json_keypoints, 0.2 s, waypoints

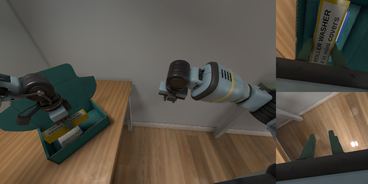R 526 -223 952, 31 -18 -93, -46 -89 2, 32. L 475 268 921, -1 1 -100, 78 63 -1, 41. Base. Head -8 42. Camera 193 -11 1327, 74 -10 -67, -14 -99 0
{"right": {"points": [489.5, -201.7, 1063.9, 538.4, -200.0, 951.3, 514.3, -246.2, 952.2]}, "left": {"points": [476.3, 266.5, 1041.1, 498.5, 286.8, 921.0, 450.8, 248.4, 921.3]}, "base": [0.0, 0.0, 0.000], "head": [-0.138, 0.733]}

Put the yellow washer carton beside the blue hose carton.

{"right": {"points": [489.3, -201.7, 1063.8, 538.3, -200.0, 951.2, 514.1, -246.2, 952.1]}, "left": {"points": [475.7, 267.9, 1041.6, 497.4, 287.1, 921.5, 451.6, 250.0, 921.7]}, "base": [0.0, -0.1, 0.000], "head": [-0.140, 0.733]}
